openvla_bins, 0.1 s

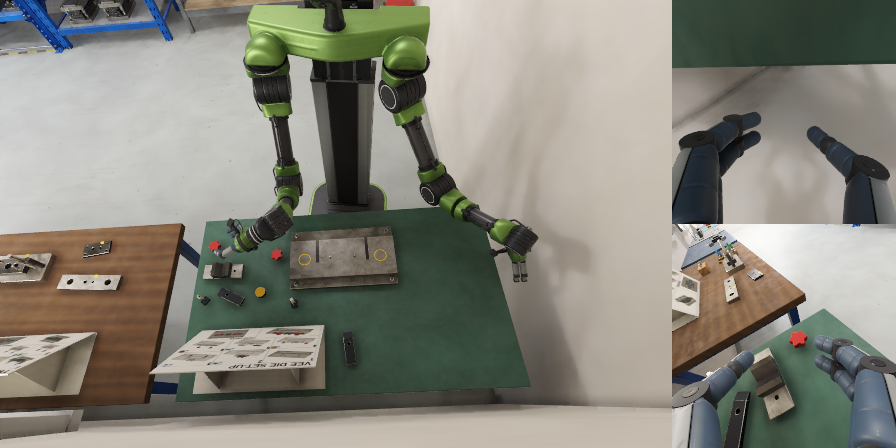R -378 62 1114, -77 10 63, 38 -72 58, 65, tips 0 -42 145, 12 41 146, -12 41 146. L 646 168 1165, 35 74 58, 20 -66 72, 50, tips 0 34 145, 12 -33 147, -12 -33 147. Base. Camera 1997, -6 -47 -88

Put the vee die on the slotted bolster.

127 137 131 132 128 114 133 128 128 128 128 128 128 128 128 128 128 128 128 128 128 128 101 128 128 128 128 128 128 128 128 128 128 128 128
